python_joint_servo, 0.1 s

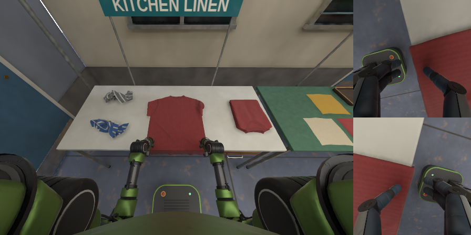R joints -1 -19 112 12 -54 157, 409 -203 809, 2 -5 -100, -94 -33 0, 45, tips 0 -32 145, 12 31 146, -12 30 146. L joints -2 -18 112 12 -55 157, 412 197 809, 1 5 -100, 94 -35 0, 45, tips 0 31 145, 12 -31 146, -12 -31 146. Torso joints 677. Base. Head 0 55. Camera 104 0 1672, 57 0 -82, 0 -100 0
right.servo_j([-0.022, -0.331, 1.952, 0.203, -0.945, 2.742])
right.gripper.move(0.045)
right.move_thumb(0.000, -0.032, 0.145)
right.move_index(0.012, 0.031, 0.146)
right.move_middle(-0.012, 0.030, 0.146)
left.servo_j([-0.039, -0.321, 1.947, 0.202, -0.955, 2.747])
left.gripper.move(0.045)
left.move_thumb(0.000, 0.031, 0.145)
left.move_index(0.012, -0.031, 0.146)
left.move_middle(-0.012, -0.031, 0.146)
torso.move(0.677)
base.move(0.000, 0.000, 0.000)
head.move(0.000, 0.960)

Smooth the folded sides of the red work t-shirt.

right.servo_j([-0.021, -0.331, 1.981, 0.203, -0.975, 2.742])
right.move_middle(-0.012, 0.031, 0.146)
left.servo_j([-0.037, -0.320, 1.974, 0.202, -0.984, 2.747])
left.move_index(0.012, -0.031, 0.147)
head.move(-0.001, 0.957)
